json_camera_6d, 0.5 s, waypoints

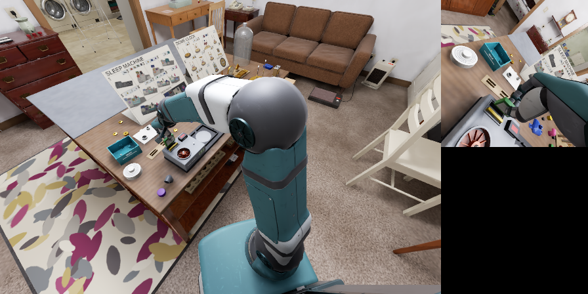R -225 -41 714, 12 53 84, -82 -43 38, 5, tips 15 36 124, 21 56 125, 5 57 125. Base. Head -13 51. Camera 652, 0 -63 -77
{"arm": {"position": [-0.225, -0.041, 0.714], "rotation": [-0.563, 0.734, -0.380, -0.818, -0.429, 0.384], "gripper": 0.005, "thumb": [0.015, 0.036, 0.124], "index": [0.021, 0.056, 0.125], "middle": [0.005, 0.057, 0.125]}, "base": [0.000, 0.000, 0.000], "head": [-0.229, 0.883]}

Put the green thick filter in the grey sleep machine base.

{"arm": {"position": [-0.227, -0.031, 0.730], "rotation": [-0.556, 0.732, -0.394, -0.818, -0.396, 0.418], "gripper": 0.000, "thumb": [0.016, 0.046, 0.121], "index": [0.020, 0.050, 0.123], "middle": [0.005, 0.053, 0.123]}, "base": [0.000, 0.000, 0.000], "head": [-0.230, 0.883]}
